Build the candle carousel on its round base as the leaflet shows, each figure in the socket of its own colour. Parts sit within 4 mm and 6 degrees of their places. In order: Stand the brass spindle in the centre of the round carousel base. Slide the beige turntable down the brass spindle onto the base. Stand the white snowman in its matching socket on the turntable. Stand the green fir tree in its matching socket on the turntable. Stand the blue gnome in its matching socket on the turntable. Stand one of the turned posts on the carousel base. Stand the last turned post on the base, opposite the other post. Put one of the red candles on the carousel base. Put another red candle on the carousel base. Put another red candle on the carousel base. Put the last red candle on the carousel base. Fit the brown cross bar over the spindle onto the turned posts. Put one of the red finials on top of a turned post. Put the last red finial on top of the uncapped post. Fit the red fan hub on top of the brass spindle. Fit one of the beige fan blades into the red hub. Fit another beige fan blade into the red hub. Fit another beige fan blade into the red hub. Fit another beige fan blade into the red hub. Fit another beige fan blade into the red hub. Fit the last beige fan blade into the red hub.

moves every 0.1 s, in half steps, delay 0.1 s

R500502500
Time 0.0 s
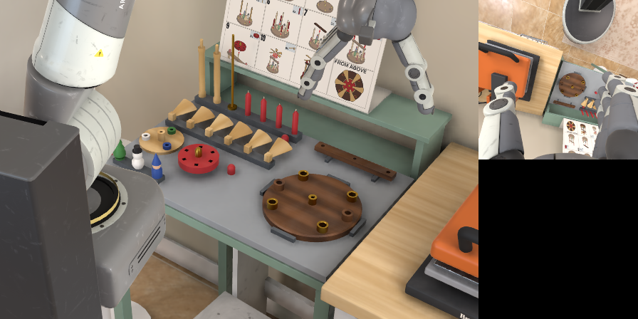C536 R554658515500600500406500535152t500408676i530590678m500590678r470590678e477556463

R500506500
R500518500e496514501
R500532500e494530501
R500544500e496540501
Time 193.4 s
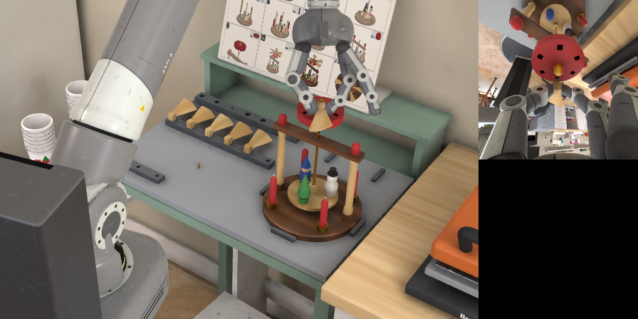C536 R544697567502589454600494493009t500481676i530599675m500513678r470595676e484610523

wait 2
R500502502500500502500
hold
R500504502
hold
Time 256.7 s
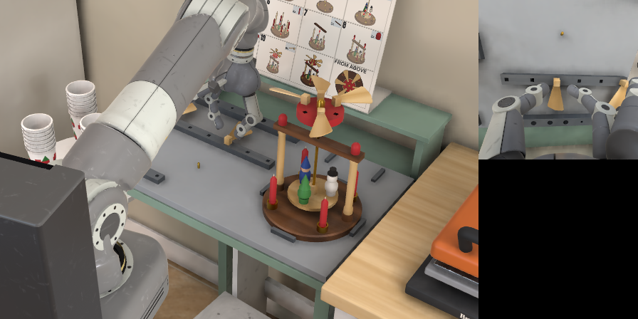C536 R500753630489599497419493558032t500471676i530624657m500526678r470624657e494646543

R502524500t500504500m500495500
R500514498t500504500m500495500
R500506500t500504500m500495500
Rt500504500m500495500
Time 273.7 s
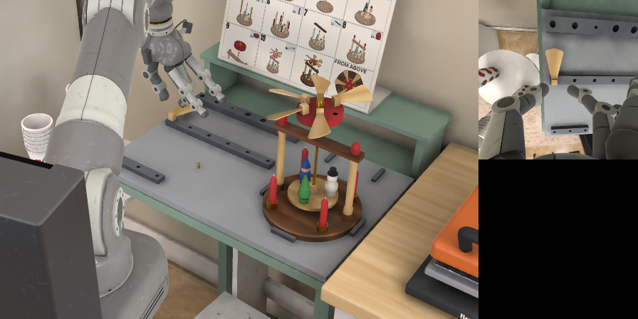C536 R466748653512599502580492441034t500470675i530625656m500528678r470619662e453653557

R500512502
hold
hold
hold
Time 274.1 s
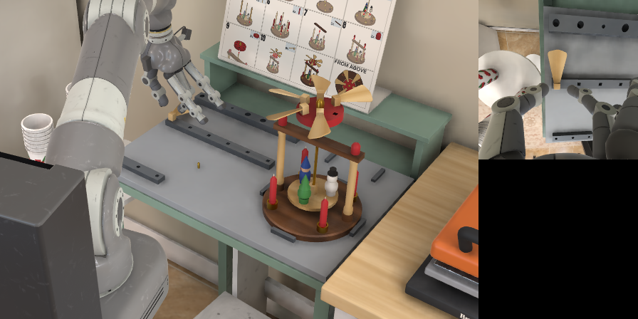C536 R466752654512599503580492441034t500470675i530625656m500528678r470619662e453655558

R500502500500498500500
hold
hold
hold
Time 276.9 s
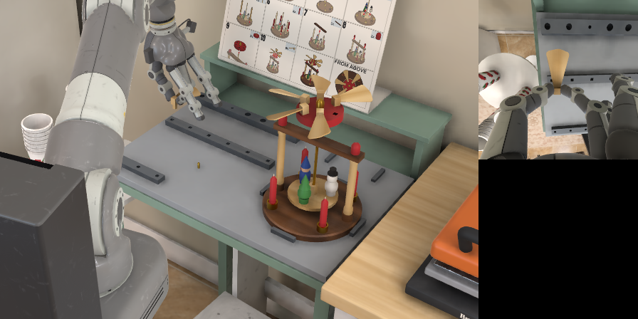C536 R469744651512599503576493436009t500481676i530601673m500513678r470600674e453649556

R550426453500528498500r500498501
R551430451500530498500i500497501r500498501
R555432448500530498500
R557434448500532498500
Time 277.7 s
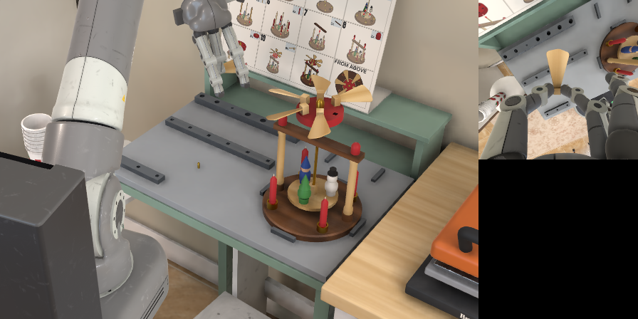C536 R493712629515599499540493408009t500481676i530595676m500513678r470598676e459618539

R562444443500534498500
R563448440500534498500
R563452438498534498500
R565456436498534498500
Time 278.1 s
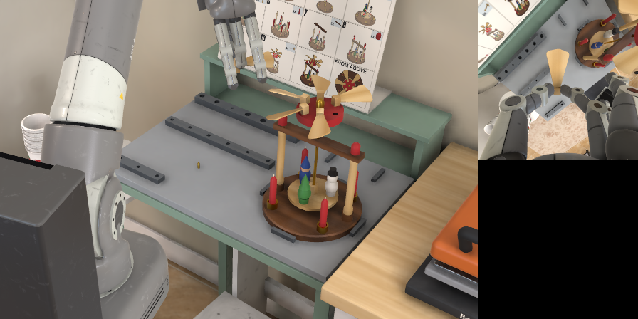C536 R507699616516599496514494401009t500481676i530595676m500513678r470598676e461609531

R566462434498534498500e518474466
R568466431499534496500e518476466
R567470429500534498500
R567474429500534498500
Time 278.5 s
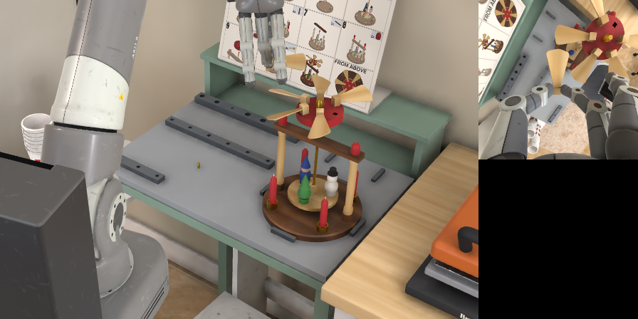C536 R521691602516598492488494401009t500481676i530595676m500513678r470598676e464604523

R569478429498534498500
R569484429500534498500
R569492427500534498500
R567504427500532498500
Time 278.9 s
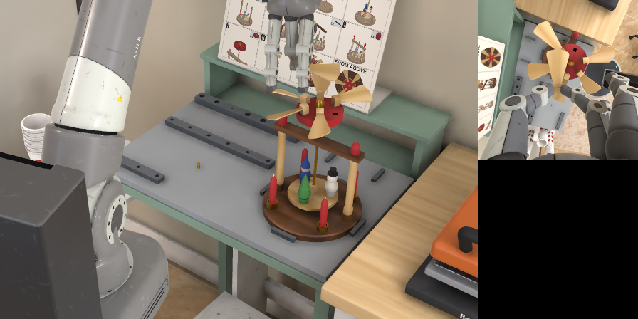C536 R537686586514598488462494408009t500481676i530595676m500513678r470598676e468600518

R562514432500530498500
R550526445500526498500
R535532460500518498500
R520528478498510498500
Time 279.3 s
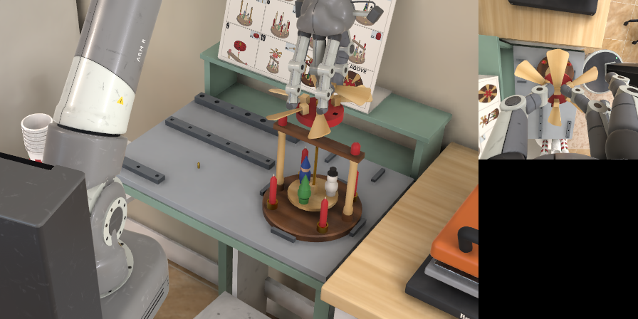C536 R549689573512598486445495417009t500481676i530595676m500513678r470598676e472600515

R508520490498504498500
R502512498500502500500
hold
hold
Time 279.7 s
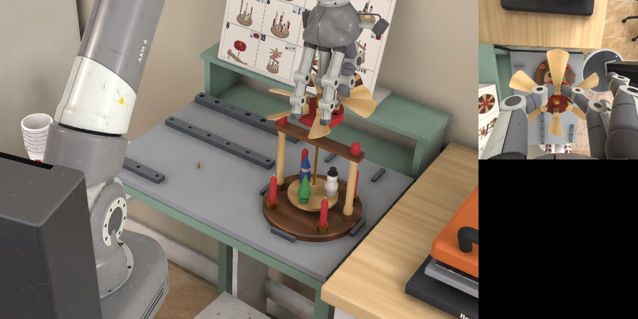C536 R552693570512598485440495420009t500481676i530595676m500513678r470598676e473601516

R498504500
hold
R500502500
hold
hold
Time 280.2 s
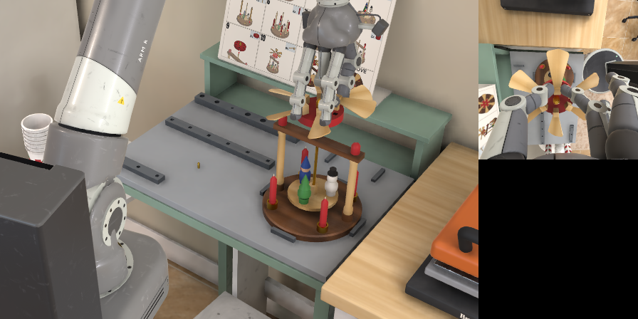C536 R551693570512598485441495420009t500481676i530595676m500513678r470598676e473601516

hold
R498506500
R496512501
R498512500
R500510500
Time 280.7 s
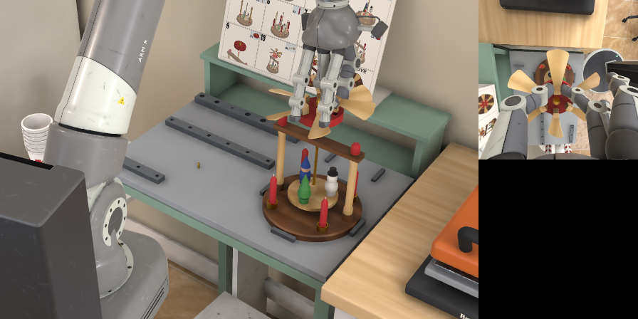C536 R551694570512598485440495420009t500481676i530595676m500513678r470598676e473601516

R500508500
hold
R500504500
R500504498
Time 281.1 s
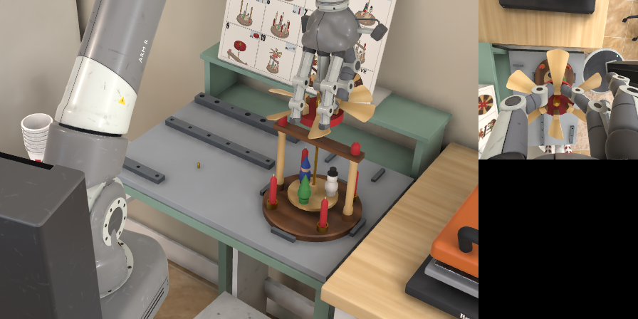C536 R551695570512598485441495420009t500481676i530595676m500513678r470598676e473601517

R500504498
hold
R500504500
hold
R500504500
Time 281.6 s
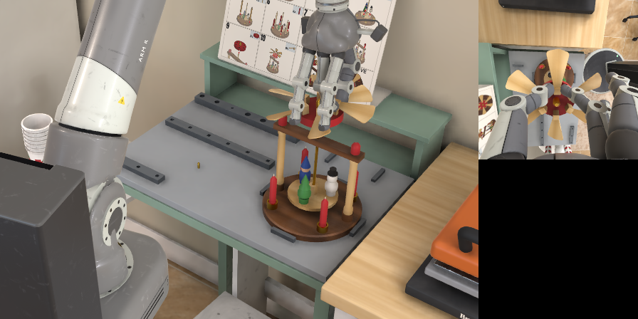C536 R551696570512598485441495420009t500481676i530595676m500513678r470598676e473601517

hold
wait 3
R500504500
R500506500
R500508500
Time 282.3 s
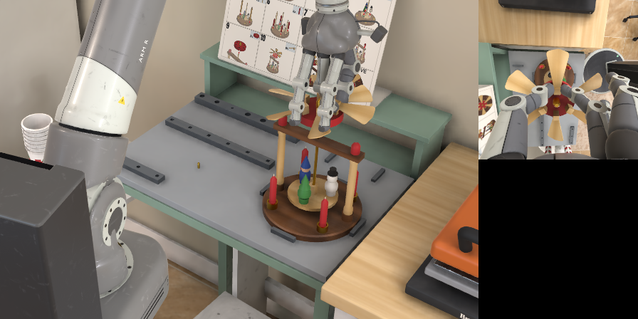C536 R551696570512598485441495420009t500481676i530595676m500513678r470598676e473601517

R500508500
R500508500
R500508500
hold
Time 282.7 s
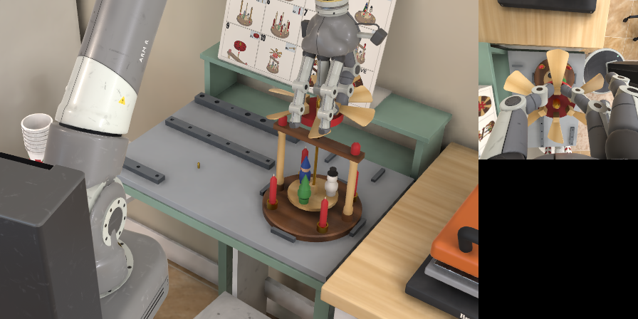C536 R551698570512598485441495420009t500481676i530595676m500513678r470598676e474602517

R498506500
R498506500
R500506500
hold
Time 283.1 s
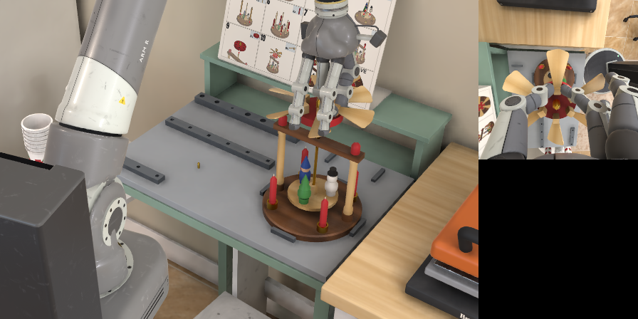C536 R551699570512598485441495420009t500481676i530595676m500513678r470598676e474602518

R500504498
hold
hold
hold
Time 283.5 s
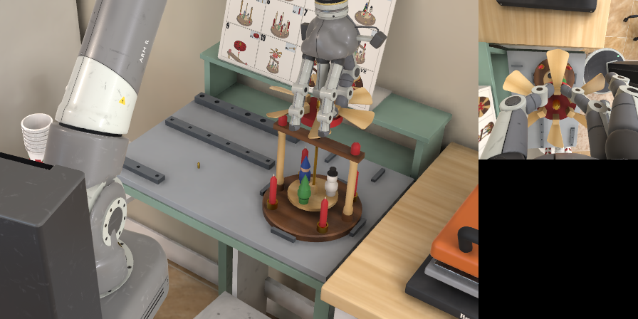C536 R551699570512598485441495420009t500481676i530595676m500513678r470598676e474602518

R500504500t500504499m500494498
Rt500499500m500499500
R500504500t500498500m500501500
Rt500497500m500503500
R500502500t500496500m500504500
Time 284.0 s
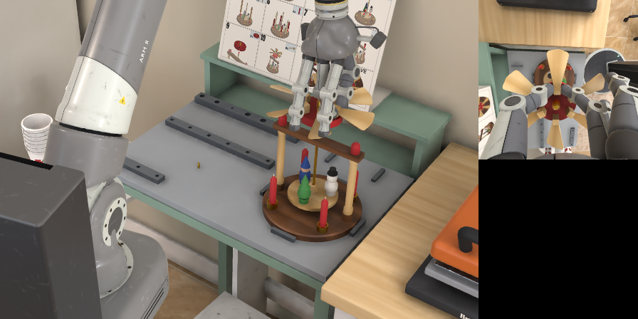C536 R551699570512598485441495420011t500480676i530595676m500514678r470598676e474602518

R500500500
R500492500m500502500
R498482500
R493470495t500501500i500511494m500502500r500510494
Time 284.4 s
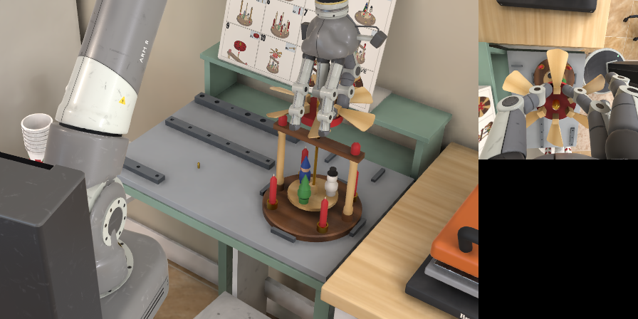C536 R551699570512598485441495420018t500477676i530595676m500518678r470598676e474602517

R485460489i500517491m500503500r500516490
R467458476498500500500i500517490r500516490
R448462464i500515490r500516489
R432468455496500503500i500513490r500512491
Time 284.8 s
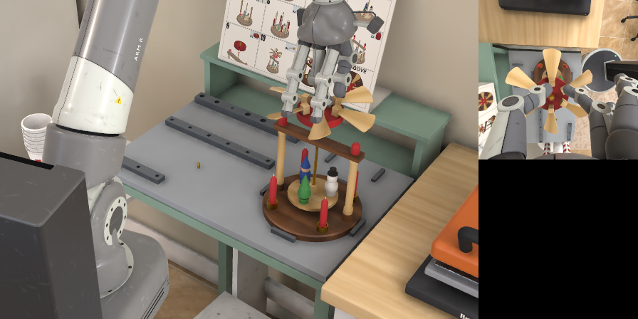C536 R548690568512598485441494420020t500477676i530610668m500520678r470611667e470598513

R423470450r500509493
R422476448496500503500i500507495
R424480448i500504497
R438486453496502503500r500501499
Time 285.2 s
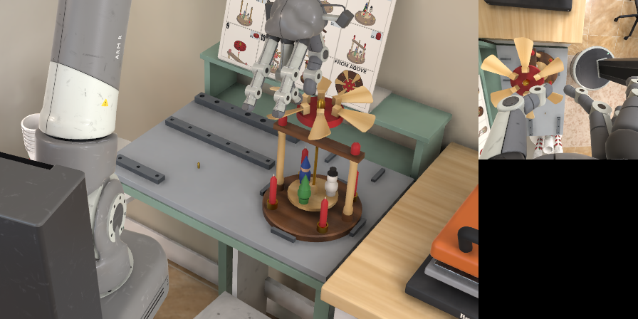C536 R534683558511598484441493420020t500477676i530621659m500521678r470623658e461588498

R452492463
R469498476496500503500
R483502485
R492502491
